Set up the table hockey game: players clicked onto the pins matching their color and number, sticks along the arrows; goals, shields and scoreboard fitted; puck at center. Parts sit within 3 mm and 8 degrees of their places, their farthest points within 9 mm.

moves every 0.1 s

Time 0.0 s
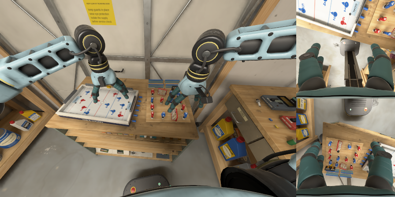C548 R538578314500600500402500482112t519434631i519566631m481566631r481434631e601506274 L460578326500600500598500518112t519566631i519434631m481434631r481566631e402539279 E490548

R500499499 L500499499
B500500497
B502500489
R500500498 B503500478
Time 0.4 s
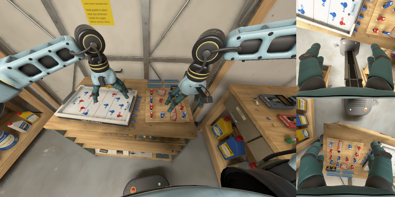C548 R538578315500600500402500482112t519434631i519566631m481566631r481434631e601506275 L460578326500600500598500518112t519566631i519434631m481434631r481566631e402539278 E490548

L500500499 B505500467
B506500457
B508500447
B508499439
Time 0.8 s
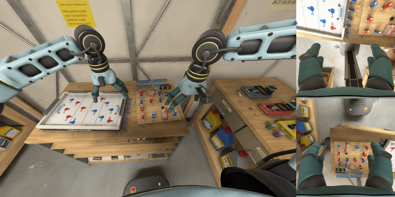C548 R538578314500600500402500482112t519434631i519566631m481566631r481434631e600506276 L460578326500600500598500518112t519566631i519434631m481434631r481566631e401539276 E490548

B509499432
B510499427
B511499422
B512499420
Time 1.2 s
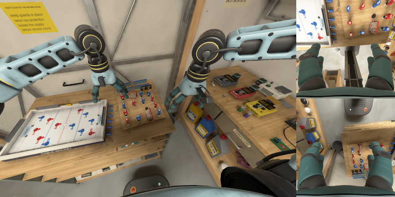C548 R538578314500600500402500482112t519434631i519566631m481566631r481434631e599506276 L460578326500600500598500518112t519566631i519434631m481434631r481566631e401539275 E490548

B512499419
B511500419
B511499421
R500499498 B511499425
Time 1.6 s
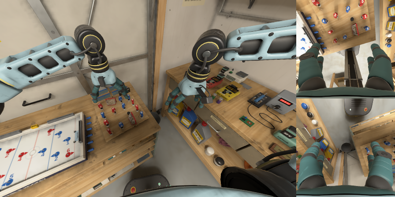C548 R538578314500600500402500482112t519434631i519566631m481566631r481434631e599506276 L460578326500600500598500518112t519566631i519434631m481434631r481566631e401539275 E490548

B510499431
B508500438
B507500445
B507500454
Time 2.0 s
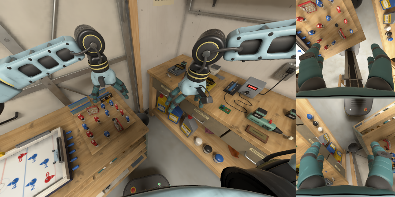C548 R538578314500600500402500482112t519434631i519566631m481566631r481434631e600506275 L460578326500600500598500518112t519566631i519434631m481434631r481566631e401539276 E490548

B505500464
B504500475
B502500486
hold
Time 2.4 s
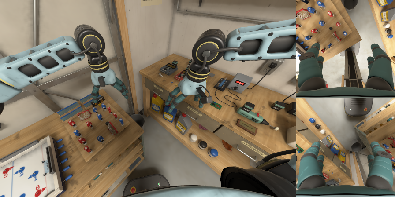C548 R538578314500600500402500482112t519434631i519566631m481566631r481434631e600506274 L460578326500600500598500518112t519566631i519434631m481434631r481566631e402539278 E490548

hold
hold
hold
hold
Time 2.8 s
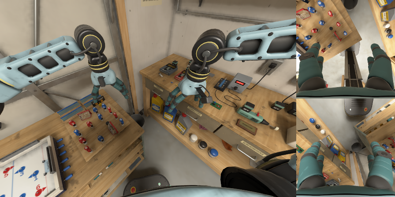C548 R538578314500600500402500482112t519434631i519566631m481566631r481434631e601506274 L460578326500600500598500518112t519566631i519434631m481434631r481566631e402539279 E490548

hold
E506500
E525501
E556502
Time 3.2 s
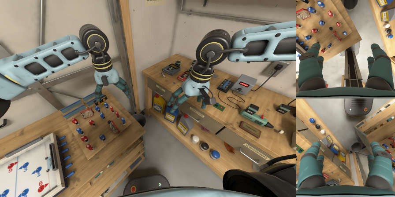C548 R542578312500600500401500487112t519434631i519566631m481566631r481434631e603506269 L465578328500600500599500512112t519566631i519434631m481434631r481566631e405539284 E493548

E590503
E619504
E638505
E646505
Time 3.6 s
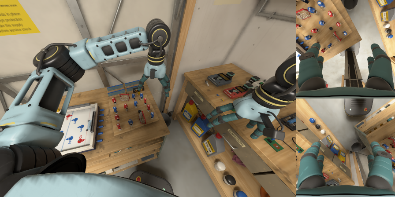C549 R576578284500600500407500536112t519434631i519566631m481566631r481434631e609505216 L516578334500600500593500464112t519566631i519434631m481434631r481566631e442539323 E521549

E640505
E621504
E591504
E555502
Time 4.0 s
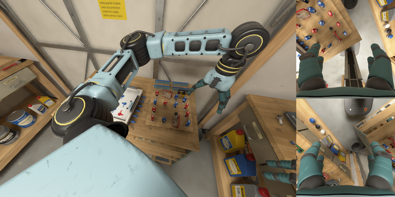C550 R592577242500600500435500576112t519434631i519566631m481566631r481434631e589505167 L563578315500600500565500424112t519566631i519434631m481434631r481566631e493539341 E550550

hold
hold
hold
hold
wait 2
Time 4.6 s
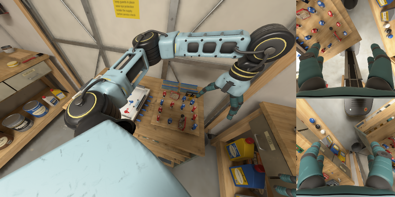C550 R593577236500600500440500580112t519434631i519566631m481566631r481434631e585505162 L568578311500600500560500420112t519566631i519434631m481434631r481566631e500539341 E553550

L500502504499493499500t500494500i500506500m500506500r500494500
L502507509498485498500t500488500i500512500m500512500r500488500
L504515515497474497500t500488500i500512500m500512500r500488500
L506523519496466496500t500489500i500511500m500511500r500489500
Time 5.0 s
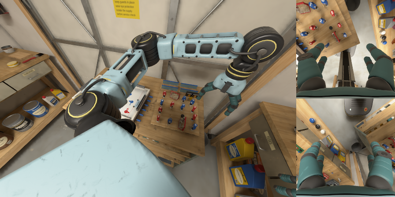C550 R593577236500600500440500580112t519434631i519566631m481566631r481434631e585505162 L569580314501600498571498430097t519556631i519443631m481443631r481557631e498540342 E553550

L507528522495461496500t500489500i500511500m500511500r500489500
L507531523495459496500t500489500i500511500m500511500r500489500
L507532523494459496500t500489500i500511500m500511500r500489500
L507533522493460496500t500489500i500511500m500511500r500489500
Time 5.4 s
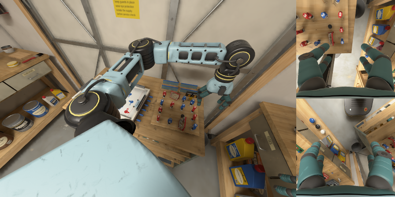C550 R593577236500600500440500580112t519434631i519566631m481566631r481434631e585505162 L573592322508599494597490476069t519542631i519456631m481456631r481544631e495545344 E553550

L508534522492460497500t500489500i500511500m500511500r500489500
L507535522492460497500t500488500i500511500m500511500r500489500
L507535523491459498500t500488500i500512500m500512500r500488500
L507536523490460498500t500495500i500511500m500511500r500488500
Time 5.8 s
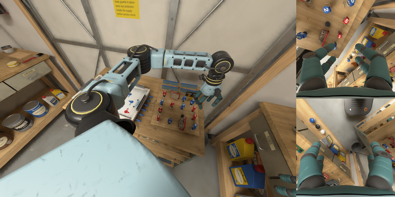C550 R593577236500600500440500580112t519434631i519566631m481566631r481434631e585505162 L576604330515598489596488525043t519528631i519469632m481469632r481531632e491551346 E553550

L508537523490460499500t500495500i500505500m500505500r500495500
L508537523489460499500t500498499i500502499m500502499r500498499
L507538522489461500500t500491498i500511497m500511497r500490497
L506537520489464500500t500499499i500502499m500502499r500498499e500516498
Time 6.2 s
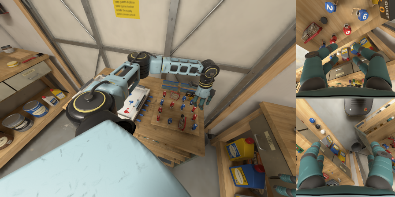C550 R593577236500600500440500580112t519434631i519566631m481566631r481434631e585505162 L579617338522596485574494567030t519522630i519476630m481476630r481524630e490558346 E553550

L505532516491471500500t500493498i500512497m500512497r500488497e502512498
L504525512493479500500t500503501i500498501m500498501r500502501
L502515506496488500500
L500507502
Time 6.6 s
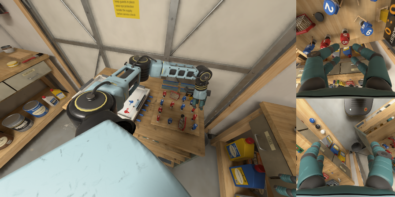C550 R593577236500600500440500580112t519434631i519566631m481566631r481434631e585505162 L580625342525595483556500583030t519523631i519478630m481478630r481523630e490561345 E553550

hold
hold
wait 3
L499498499
hold
